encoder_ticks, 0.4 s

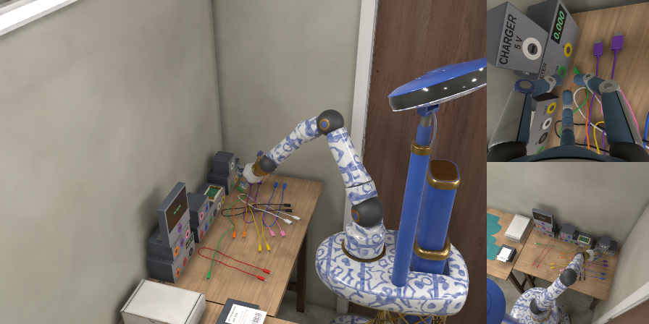R joints 51 35 30 110 66 -26 100, 582 -327 930, 53 -50 -68, -66 27 -71, 23, tips 0 -19 146, 17 10 146, -17 10 146. Torso joints 507. Base. Camera 140 1453 2189, 20 -82 -54, -98 -21 -4
2631,2451,2388,3299,2798,1752,3191,23,0,-19,146,17,10,146,-17,10,146,507,0,0,2048

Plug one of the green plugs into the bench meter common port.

2645,2506,2435,3296,2737,1686,3400,23,0,-20,146,16,10,147,-17,10,146,507,0,0,2048
